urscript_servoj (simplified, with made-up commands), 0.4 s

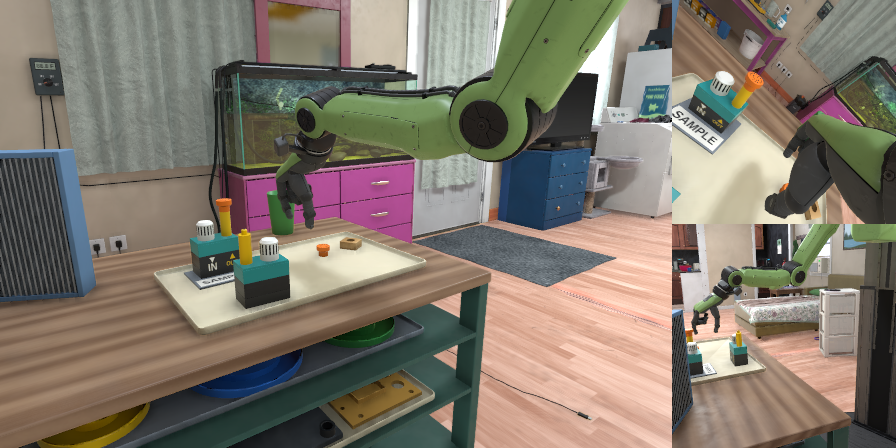R joints 24 18 71 -59 13, 614 -359 106, -1 -15 -99, 95 -30 3, 37, tips 15 11 125, 15 83 125, 6 43 74, -10 40 66. Torso joints 766. Base. Camera 83 224 302, 58 -77 -26, -80 -60 -1
servoj([0.4234, 0.3133, 1.2332, -1.0354, 0.2210])
rq_move(157)
set_thumb([0.015, 0.011, 0.125])
set_index([0.015, 0.083, 0.125])
set_middle([0.006, 0.043, 0.074])
set_ring([-0.010, 0.040, 0.066])
set_torso([0.766])
set_base([0.000, 0.000, 0.0000])

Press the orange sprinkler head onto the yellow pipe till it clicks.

servoj([0.5638, 0.3825, 0.8132, -0.7883, 0.3164])
set_base([0.000, 0.000, -0.0003])
